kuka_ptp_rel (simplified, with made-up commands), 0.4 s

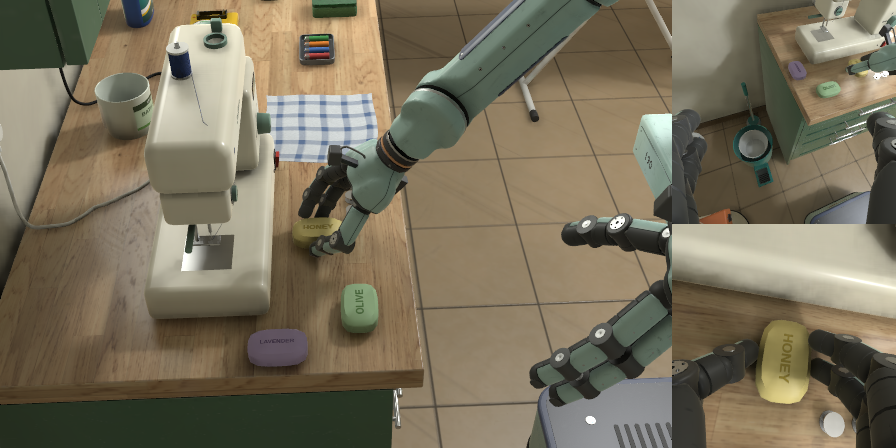R joints -52 61 -46 104 48 2 63, 724 -54 26, 61 -6 -79, 5 -99 12, 47, tips 0 -35 177, 15 32 178, -15 35 178. L joints -7 -20 -25 133 12 29 24, 477 342 284, 69 -29 -66, -31 -95 9, 152, tips 0 92 177, 15 -91 178, -15 -91 178. Torso joints 539. Camera 703 875 891, 0 -73 -68, -100 3 -3

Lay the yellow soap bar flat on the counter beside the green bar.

R: PTP_REL {A1 -0.47, A2 -0.17, A3 -0.61, A4 0.03, A5 -0.15, A6 0.63, A7 -0.10}
R: GRIP(28.5)
R: SET_thumb({thumb_x 0.0, thumb_y 8.0, thumb_z -1.9})
R: SET_index({index_x 0.0, index_y -7.0, index_z -1.7})
R: SET_middle({middle_x 0.0, middle_y -6.9, middle_z -1.4})
L: PTP_REL {A1 0.04, A2 -0.06, A3 0.04, A4 0.03, A5 -0.04, A6 0.02, A7 0.02}
